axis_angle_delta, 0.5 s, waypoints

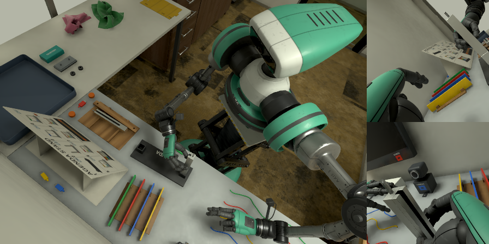R 347 115 137, -54 68 -49, 79 62 0, 19, tips 15 30 124, 24 63 125, 7 63 125, -10 42 56, -22 42 51. L 309 344 109, 60 -35 -72, -55 48 -69, 96, tips 15 12 123, 23 -106 124, 6 -106 125, -10 -40 66, -21 -39 60. Base. Camera 613 360 990, -33 -43 -84, -91 39 16

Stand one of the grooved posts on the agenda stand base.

right position: 0.0 0.0 -3.3; gripper: 0.4; thumb: 0.3 2.1 -0.7; index: -0.2 -0.9 -0.3; middle: -0.1 -1.0 -0.4; ring: 0.0 0.0 0.0; little: 0.0 0.0 0.0
left position: 0.0 0.0 0.0; rotation: 0.16 0.98 0.10 0.1; thumb: 0.0 0.0 0.0; index: -0.1 0.0 0.0; middle: 0.0 0.0 0.0; ring: 0.0 0.0 0.0; little: 0.0 0.0 0.1
base: 0.0 0.0 0.0
